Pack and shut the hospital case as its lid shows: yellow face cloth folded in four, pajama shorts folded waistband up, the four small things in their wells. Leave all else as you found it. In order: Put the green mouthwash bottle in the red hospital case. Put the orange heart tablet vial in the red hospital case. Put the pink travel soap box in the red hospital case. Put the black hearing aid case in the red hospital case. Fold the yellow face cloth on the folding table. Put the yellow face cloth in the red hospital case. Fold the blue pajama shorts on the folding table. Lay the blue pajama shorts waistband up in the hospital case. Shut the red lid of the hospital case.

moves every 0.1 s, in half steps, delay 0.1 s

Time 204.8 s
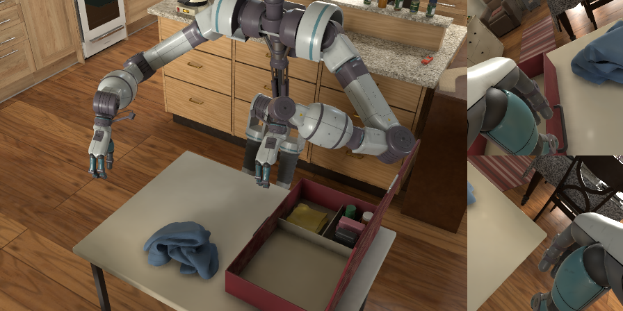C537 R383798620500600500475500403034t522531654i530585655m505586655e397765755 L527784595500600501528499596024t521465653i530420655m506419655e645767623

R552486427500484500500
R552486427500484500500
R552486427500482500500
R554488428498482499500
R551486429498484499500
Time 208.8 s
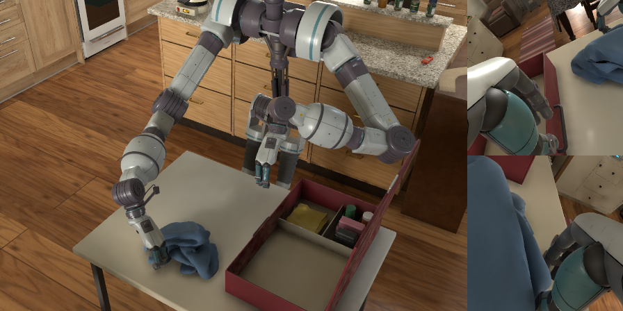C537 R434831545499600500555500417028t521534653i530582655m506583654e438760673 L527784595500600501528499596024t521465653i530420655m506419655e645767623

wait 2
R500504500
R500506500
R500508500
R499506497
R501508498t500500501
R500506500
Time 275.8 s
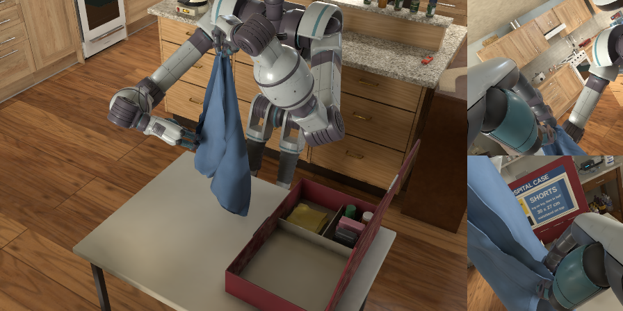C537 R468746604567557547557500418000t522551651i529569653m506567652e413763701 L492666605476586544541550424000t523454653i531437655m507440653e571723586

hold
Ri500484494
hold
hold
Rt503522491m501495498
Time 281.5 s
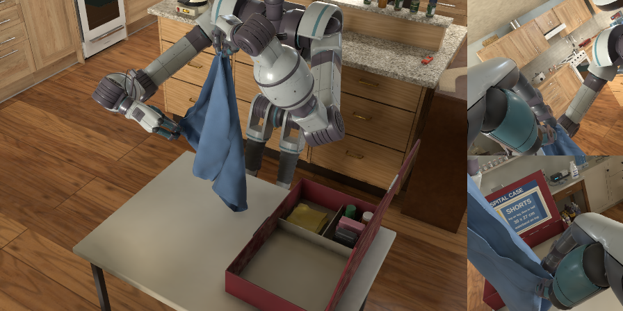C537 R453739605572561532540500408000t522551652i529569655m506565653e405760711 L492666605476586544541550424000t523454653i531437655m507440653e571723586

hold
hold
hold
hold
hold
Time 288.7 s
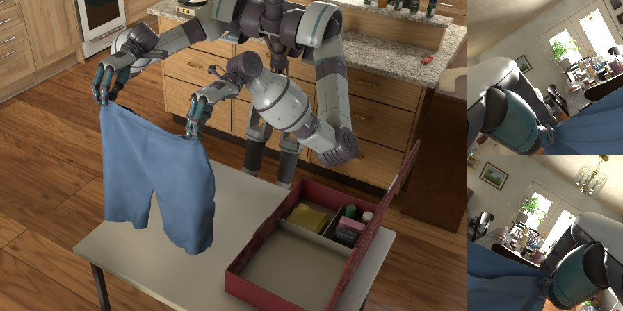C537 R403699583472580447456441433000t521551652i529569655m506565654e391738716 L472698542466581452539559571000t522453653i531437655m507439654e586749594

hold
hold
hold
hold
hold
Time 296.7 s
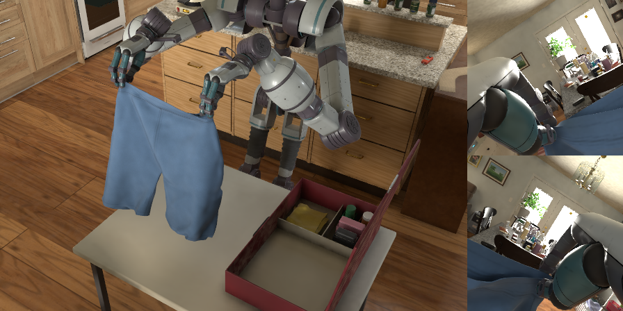C537 R413699614475583451454445430000t521551652i529569655m506565654e396737742 L482699572468583455541555573000t522453653i531437655m507439654e594749620

R540496542512498491500 L541496540512502491500
R538496541512498491500 L539496540512502491500
R537498539511500493500e495484496 L539496540512500491500
R539498540513500494500 L539496540511500493500
R538496541513500494500 L539498540511500493500
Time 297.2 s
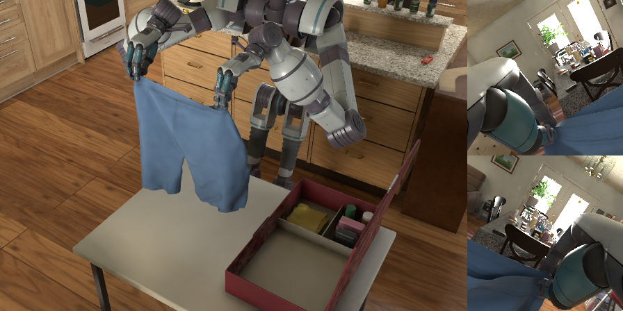C537 R424699625480589459452455425000t521551652i529569655m506565654e395734741 L493698583472589464544545577000t522453653i531437655m507439654e598747619

R538494541512500491500 L541498538513500492500e517486495
R539496540512498491500 L541496540512500491500
R539498540513498494500 L539496540512500491500
R536498541513500494500 L536500541512500491500e524476492
R534498542511500493500e491470501 L534500540513500492500e541460487
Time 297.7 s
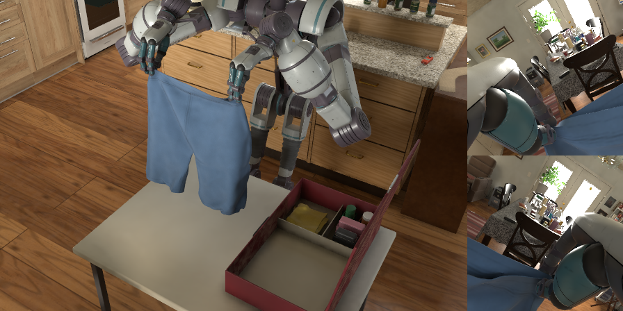C537 R434699636486594468450465421000t521551652i529569655m506565654e395732739 L503698594478594473547535581000t522453653i531437655m507439654e602744618

R533498544512500491500e482454515 L536498543513500492500e549452488
R532500548513500492500e477448522 L535500544513502492500e546452489
R532500548513498492500e480448520 L532500548512502491500e546452491
R530502547513498492500e481450523 L530502547513500492500e543452492
R528502546513500492500e482450526 L528502546513500492500e541452493
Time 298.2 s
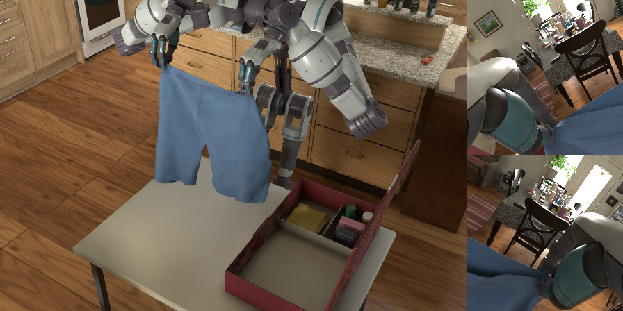C537 R442699648492597477449476417000t521551652i529569655m506565654e390720744 L512699606484597482549524584000t522453653i531437655m507439654e614732615

R527502548513500492500e482450527 L529502544513502492500e540452495
R528502546512500490500e484452528 L528504546513502492500e539454497
R528502546512498490500e485452529 L530502547513500492500e539452499
R527502548513498492500e487450529 L530502547513500492500e538452501
R527502548513500492500e488450528 L528502546513502492500e538452501
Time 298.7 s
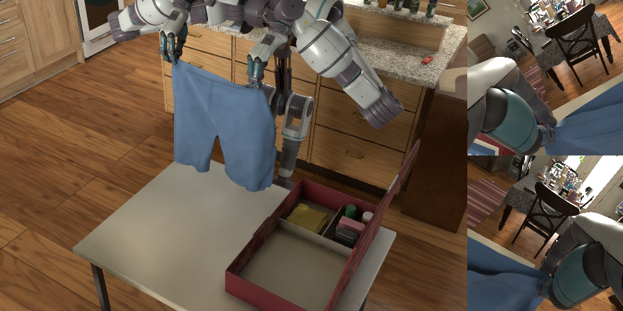C537 R450701660498599488448489415000t521551652i529569655m506565654e386708751 L519700618490599493551511585000t522453653i531437655m507439654e625720615

R527502548513500492500e490452528 L528504546513502492500e537454503
R528502546512500491500e490454528 L528502546513500492500e538452505
R529502544512498491500e492454529 L528502546513500494500e536454507
R523502538511498493500e494462523 L523502538513500494500e530462506
R516502527508500495500e496472518 L518502528e521474506
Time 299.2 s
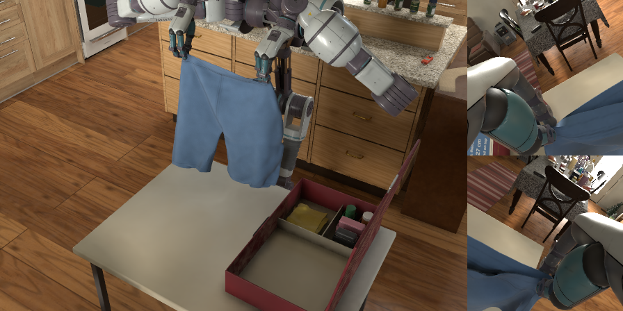C537 R457702672504600498449501414000t521551652i529569655m506565654e384696758 L526702630496600503552499586000t522453653i531437655m507439654e634709617

R508498513 L508498513505500498500e510484502
hold
R498500499
hold
hold
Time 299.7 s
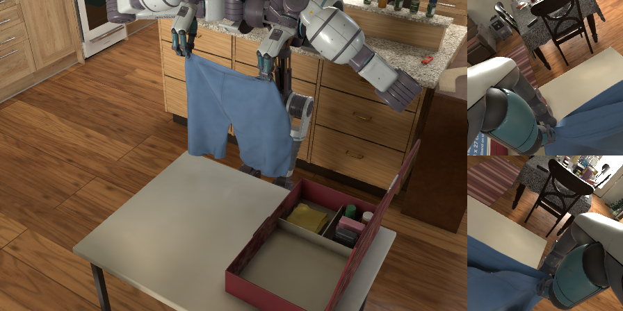C537 R458702674506600500448503415000t521551652i529569655m506565654e384695759 L527702632497600505552497586000t522453653i531437655m507439654e635707617

L502500501
hold
hold
hold
hold
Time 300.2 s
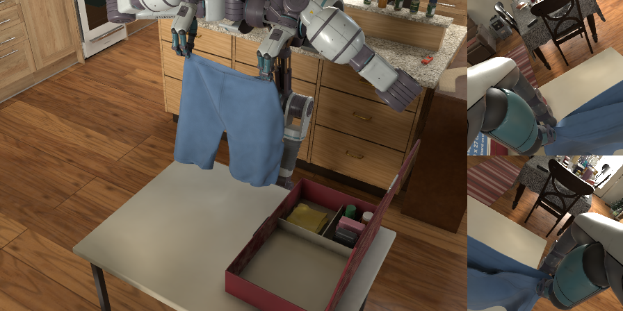C537 R458702674506600500448503415000t521551652i529569655m506565654e384695759 L528702632497600505552497586000t522453653i531437655m507439654e635707617

hold
hold
hold
hold
hold
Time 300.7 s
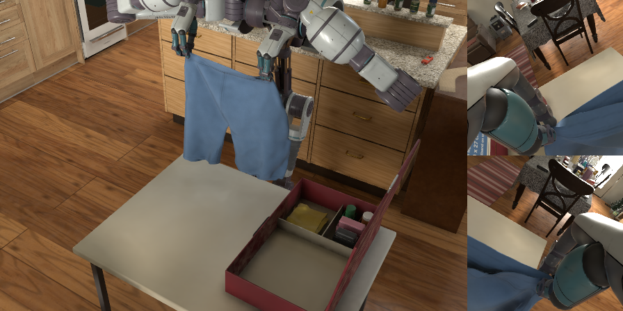C537 R458702674506600500448503415000t521551652i529569655m506565654e384695759 L528702632497600505552497586000t522453653i531437655m507439654e635707617

hold
hold
hold
hold
hold
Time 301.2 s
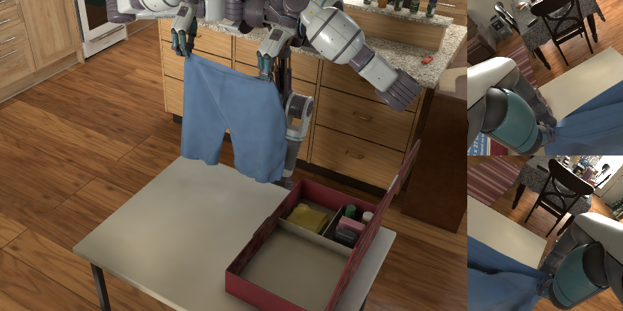C537 R458702674506600500448503415000t521551652i529569655m506565654e384695759 L527702632497600505552497586000t522453653i531437655m507439654e635707617

hold
hold
hold
hold
hold
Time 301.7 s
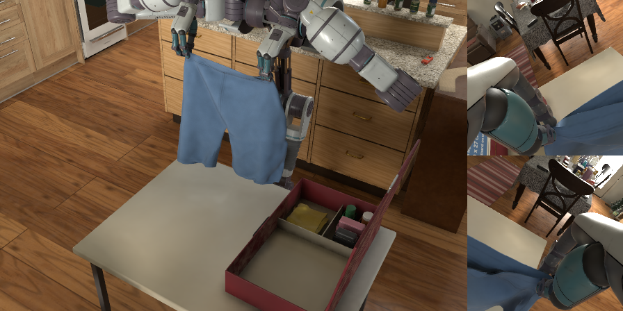C537 R458702674506600500448503415000t521551652i529569655m506565654e384695759 L527702632497600505552497586000t522453653i531437655m507439654e635707617

hold
hold
hold
hold
hold
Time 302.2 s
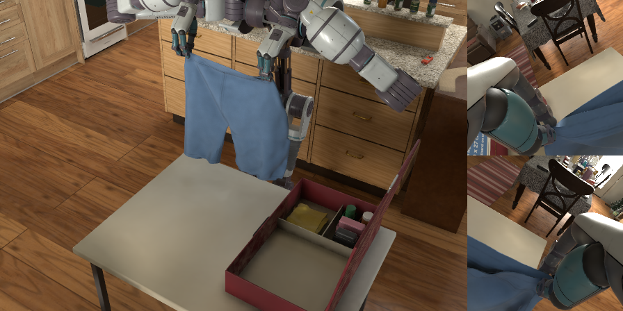C537 R458702674506600500448503415000t521551652i529569655m506565654e384695759 L527702632497600505552497586000t522453653i531437655m507439654e635707617

hold
hold
hold
hold
hold
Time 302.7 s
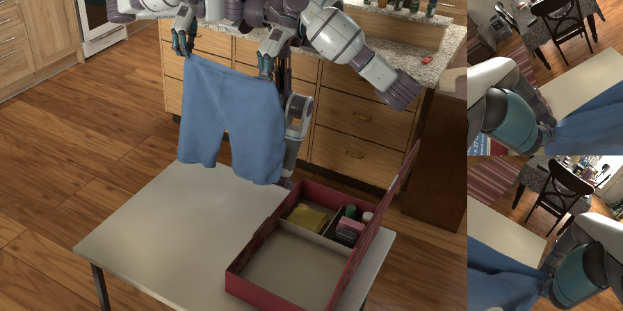C537 R458702674506600500448503415000t521551652i529569655m506565654e384695759 L527702632497600505552497586000t522453653i531437655m507439654e635707617

hold
hold
hold
hold
hold
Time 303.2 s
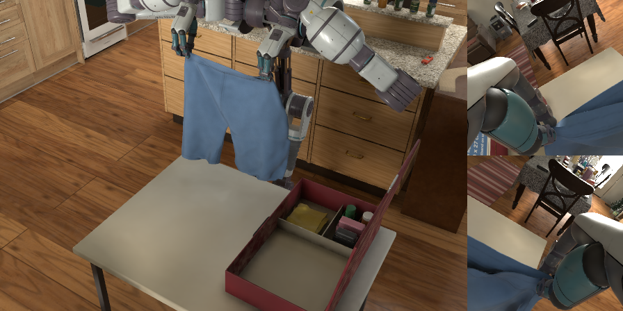C537 R458702674506600500448503415000t521551652i529569655m506565654e384695759 L527702632497600505552497586000t522453653i531437655m507439654e635707617

hold
hold
hold
hold
hold
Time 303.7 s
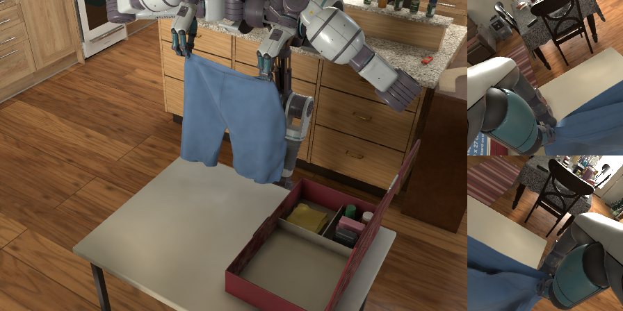C537 R458702674506600500448503415000t521551652i529569655m506565654e384695759 L527702632497600505552497586000t522453653i531437655m507439654e635707617

hold
hold
hold
hold
hold
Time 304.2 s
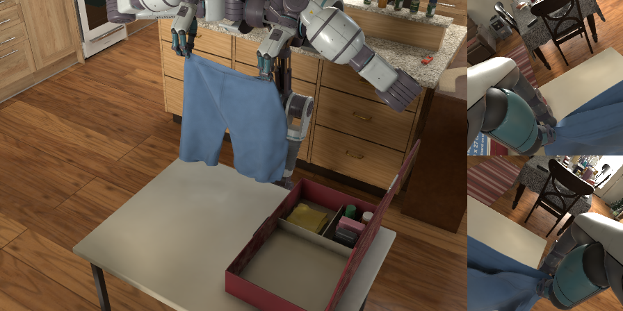C537 R458702674506600500448503415000t521551652i529569655m506565654e384695759 L527702632497600505552497586000t522453653i531437655m507439654e635707617

hold
hold
hold
hold
hold
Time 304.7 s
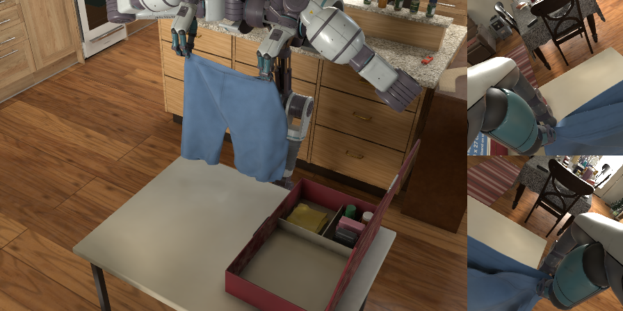C537 R458702674506600500448503415000t521551652i529569655m506565654e384695759 L527702632497600505552497586000t522453653i531437655m507439654e635707617

hold
hold
hold
hold
hold
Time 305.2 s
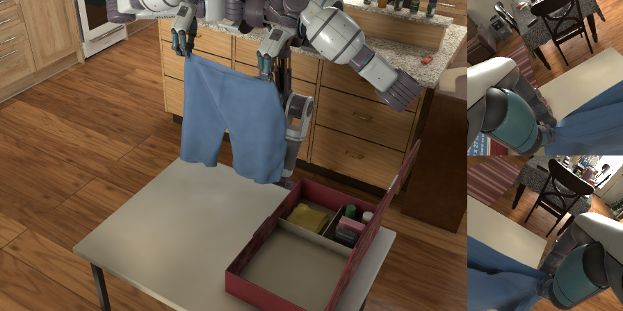C537 R458702674506600500448503415000t521551652i529569655m506565654e384695759 L527702632497600505552497586000t522453653i531437655m507439654e635707617

hold
hold
hold
hold
hold
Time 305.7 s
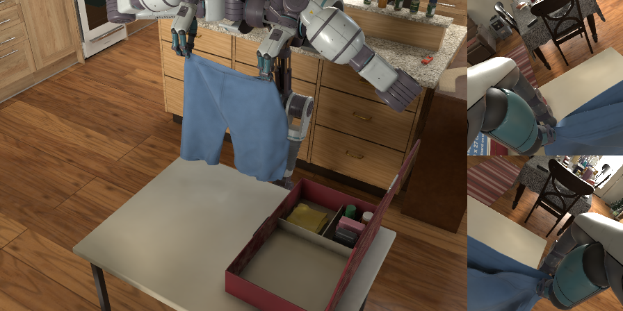C537 R458702674506600500448503415000t521551652i529569655m506565654e384695759 L527702632497600505552497586000t522453653i531437655m507439654e635707617

R499514496e498490512 L497514497e513492505
R495530490502500501500e496486522 L493530491501502498500e528484510
R491548484e497502520 L489548483499502497500e537480515
R485558478502500501500e498524512 L487558476499500497500e531494513
R482568472e497536508 L483568471e520516509
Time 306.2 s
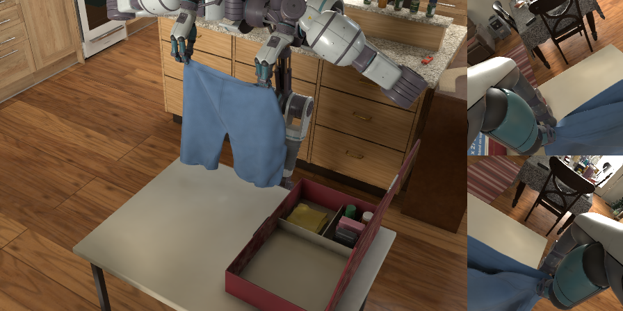C537 R456711671505600501448504415000t521551652i529569655m506565654e384695762 L526710629499600505552496585000t522453653i531436655m507439654e641704619

R479566465 L479568465e509528505
R477562462 L476564461
R476558461 L476560461
R476558461 L476558460
R474556459 L474558459
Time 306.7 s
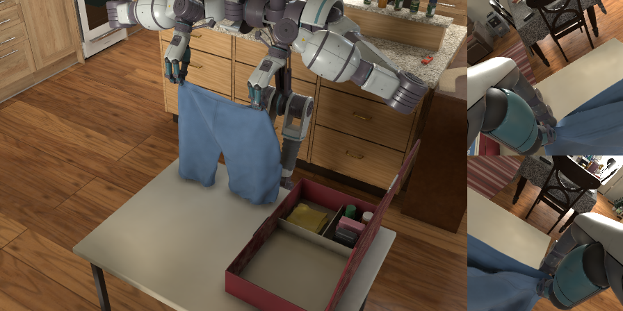C537 R451727661505600502448504415000t521551652i529569655m506565654e383704762 L520726619499600505552496585000t522453653i531436655m507439654e641712620

R473556456 L473558456
R472554454 L472556454
R470554453 L472556454
R470552453 L472554454
R470552453 L472554454
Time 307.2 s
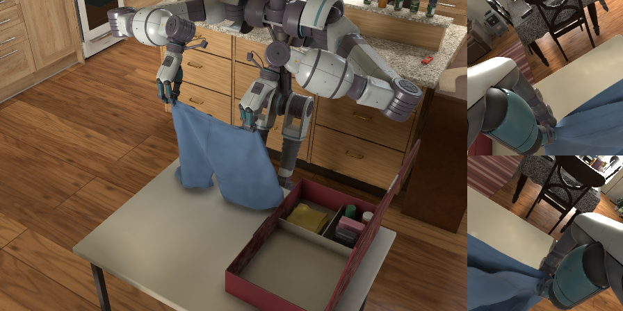C537 R443741650505600502448505415000t521551652i529569655m506565654e385712760 L513741608499600505552496585000t522453653i531436655m507439654e638719620

R472552454 L470552453
R472552454 L471552451
R470550453 L471554451
R470552453 L473554452
R470552453 L472554454
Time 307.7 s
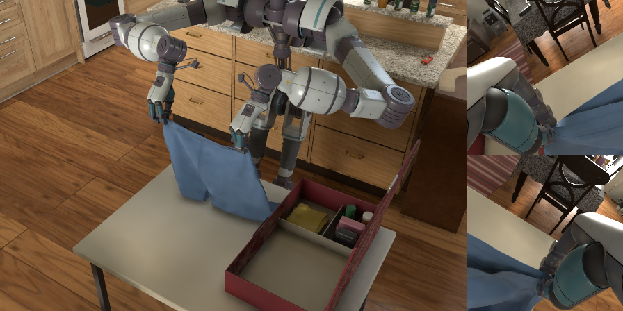C537 R436754638505600502448504415000t521551652i529569655m506565654e386719756 L505754596499600506552496585000t522453653i531436655m507439654e633726619

R472552454497500501500 L470552453497500501500
R472550454 L470554453
R470552453497500501500 L472554454497500501500
R470552453497500501500 L472552454
R470552453496500501500 L473554452497500503500
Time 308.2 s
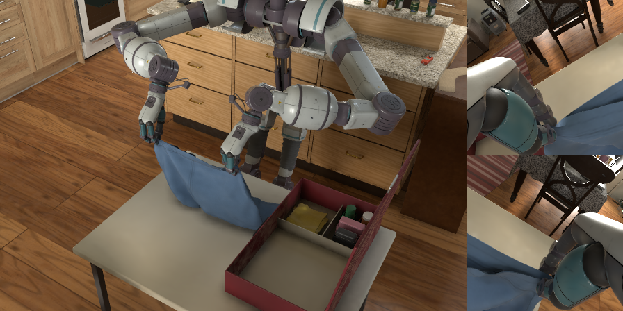C537 R429768626505600501449504414000t521551652i529569655m506565654e389726751 L498767584499600505552497585000t522453653i531436655m507439654e626732619

R472550454496500501500 L470554453
R472552454e512518479 L472554454496500501500
R470550453497500503500e511516476 L470552453496500501500
R470550453e513518475 L473554452
R472552454e516522474 L472556454497500503500
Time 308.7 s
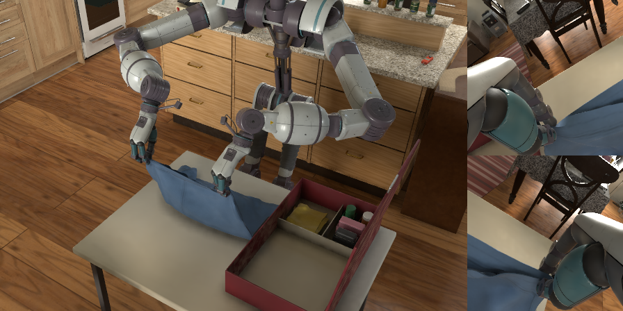C537 R422782614504600500449502414000t521551652i529569655m506565654e392731745 L491781572498600503552498585000t522453653i531436655m507439654e619738618

R471548451495500502500e516520474 L471550451
R473550452 L470550453495500502500
R470552453495502502500 L470554453495500502500
R469548451495502502500 L470552453e463518502
R469548451495500502500 L473552452495500502500e463514502
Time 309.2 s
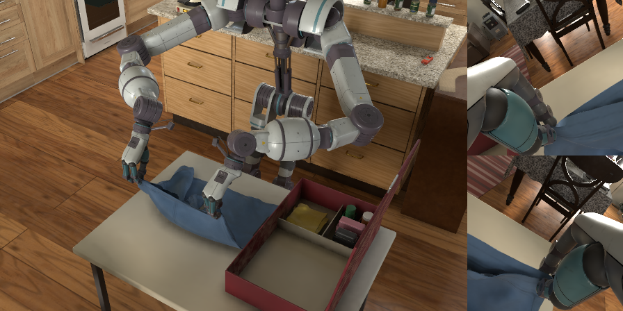C537 R414795602502600498448499414000t521551652i529569655m506565654e397737738 L483794559497600500552501585000t522453653i531436655m507439654e609743619

R471550451495500502500 L470552453e461516503
R470552453495500502500 L472554454495500502500e458520504
R470550453495500502500 L470552453495500502500e456520503
R471548451495500502500 L471550451494498504500e454518505
R469548451494502504500 L470550449
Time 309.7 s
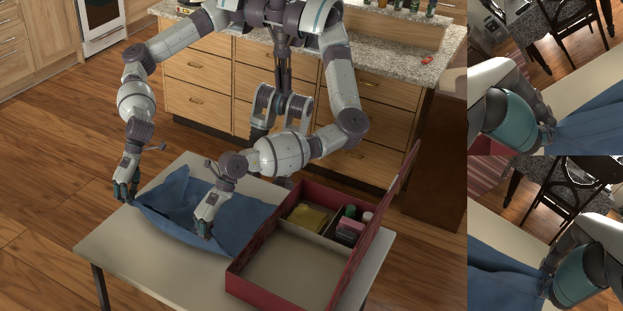C537 R407808589501600495449496414000t521551652i529569655m506565654e404742729 L476807547495600497552505585000t522453653i531436655m507439654e598747619

R470544449492502504500 L470548449494500504500
R468542448492500504500 L468546448492500504500
R466542447492500505500 L468546448492500505500
R466538447492502505500e536510453 L468540448492500505500
R473530456492502504500e532506458 L473532456492500504500
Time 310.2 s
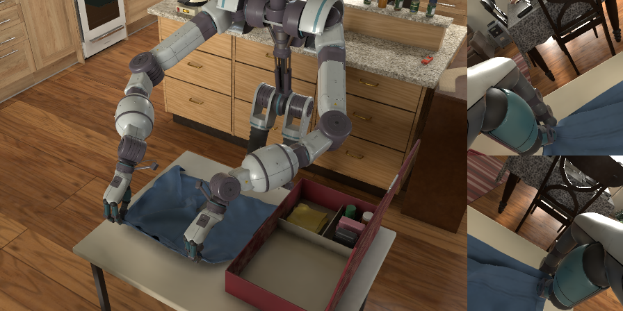C537 R398819576498599490449490415000t521551652i529569655m506565654e413746718 L468819534491599493552511585000t522453653i531436655m507439654e583751621

R481520465492500504500 L480524467493500502500
R488506481 L489510483
L498504495
R500498500
hold
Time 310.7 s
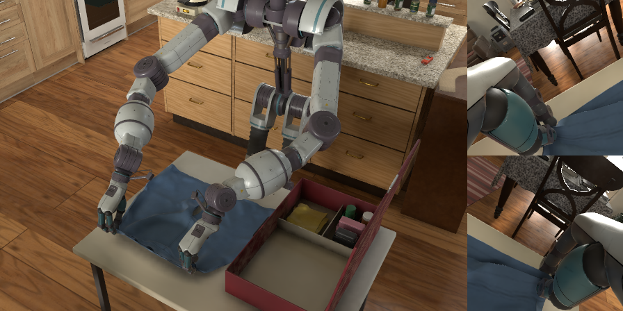C537 R396822571496599487449487415000t521551652i529569655m506565654e417747714 L465822529490599490552513585000t522453653i531436655m507439654e577752622

hold
hold
hold
hold
hold
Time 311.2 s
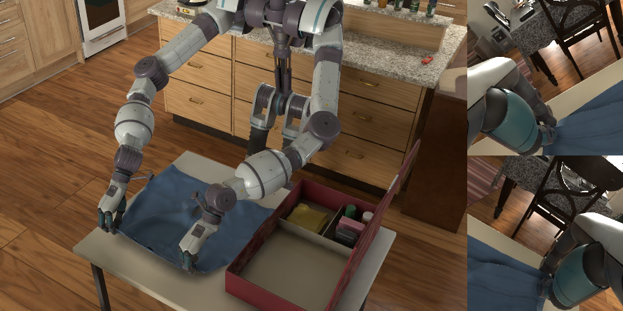C537 R396822571496599486449486415000t521551652i529569655m506565654e417747714 L465822529490599490552513585000t522453653i531436655m507439654e577752622

hold
hold
R497514497 L497514497
R496528492501502503500 L496528494498498499500
R495536492 L496538492
R495532492501502503500 L497532490
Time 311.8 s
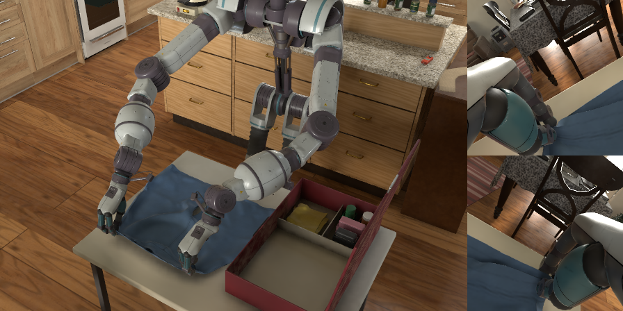C537 R395826570495599487448486415000t521551652i529569655m506565654e420748711 L464826529491599490551514585000t522453653i531436655m507439654e574753623

R496518494 L496516492498500499500
L499506497
R499500502499500502500
hold
hold
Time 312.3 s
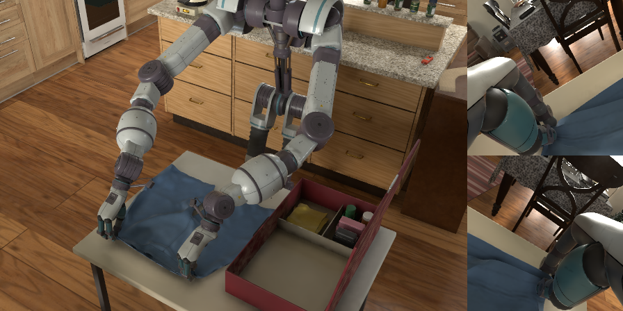C537 R395829569494599487448486416000t521551652i529569655m506565654e422749710 L464829527491599489551514585000t522453653i531436655m507439654e572754624

hold
hold
L500500500
Rt502515494i500489495m500499498 L500500500t501482493i498511495m499501498
Rt501495499i501504499m500511500 Lt500501498i499492500m499487500
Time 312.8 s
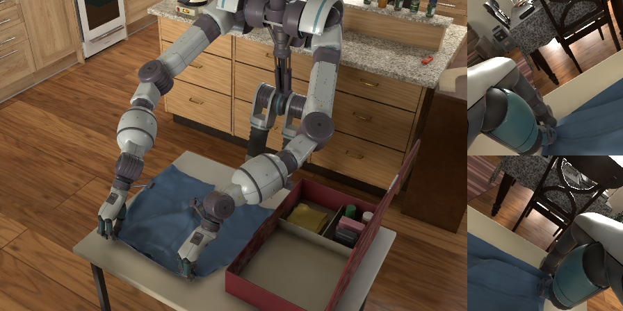C537 R395829569494599487448486416000t521551652i529569655m506565654e422749710 L464829527491599489551514585000t522453653i530436655m506439654e572754624

Rt500481501i501515500m500519501 Lt499515500i499487499m499479501
Rt500478502i500516500m500518501 Lt500518501i500480500m500483500
Rm500510501 Li500483500m500487501
R500500500t500494500i500504500 Lt500505500i500491500m500494500
Rt500499500 Lt500501500i500498500
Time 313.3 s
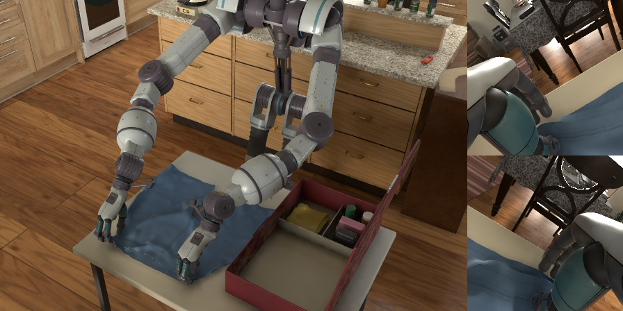C537 R395829569494599487448486416035t521530653i530586654m506585655e422749710 L464829527491599489551514585034t521470653i530414655m506415654e572754624

Rt500501500
hold
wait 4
R497484497 L497484497
R496466492502500501500 L494466494501500498500e500478489
R494442494502498501500 L495440492499500497500e506468483
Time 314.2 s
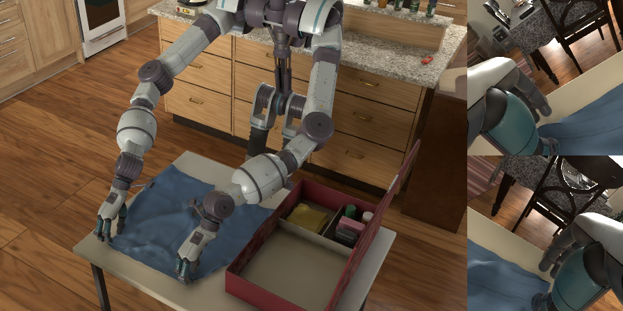C537 R394826569494599487448486416034t521531653i530586654m506586655e421748709 L463826527491599489551514585035t521470653i530414655m506415654e572752623

R497432501504496501500 L498428499e517468483
R501432515504490501500 L506424513499504497500
R508438524503484499500e456470535 L510424525501506498500
R509444535503482499500e450472544 L516428531501508498500
R512444538503482497500e451472546 L515428535502508501500
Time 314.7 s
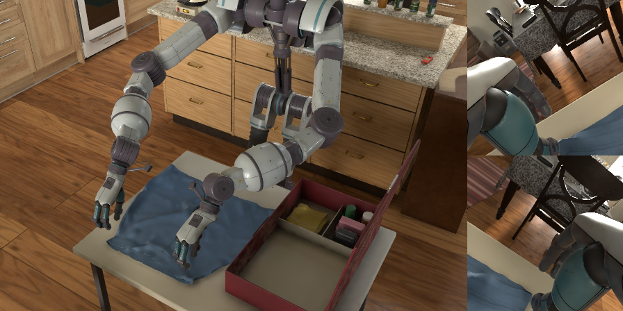C537 R395810573494599489456488411034t521531653i530586654m506586655e412740716 L465808530493599488554514583035t521470653i530414655m506415654e582746619

R515446541503482497500 L517430540502508501500
R515452546503482497500 L522438544502508501500
R515464541503480497500 L528448553503510499500
R513476534505480498500 L534460559503510499500
R513486530505480498500 L540474565503512499500e572488500
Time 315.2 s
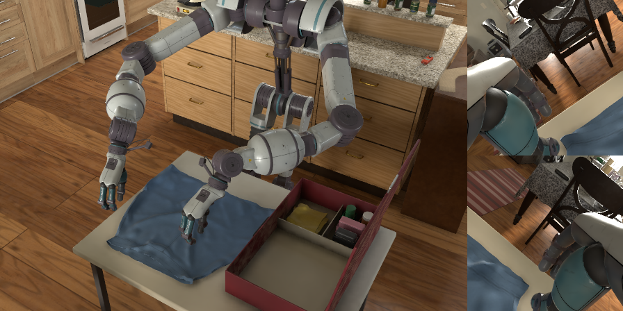C537 R399799583497600491472490405034t521531653i530586654m506586655e402736727 L471793543492599489560514578035t521470653i530414655m506415654e597742617

R511490529504480499500 L542482566503512499500e573488503
R511492529503480499500 L544484567503512499500e569490504
R512496532503480499500 L543488571505512498500e566494507
R512498532505482498500 L543490571505512498500e565492508
R513494530505482498500 L539484569503512499500e562488510
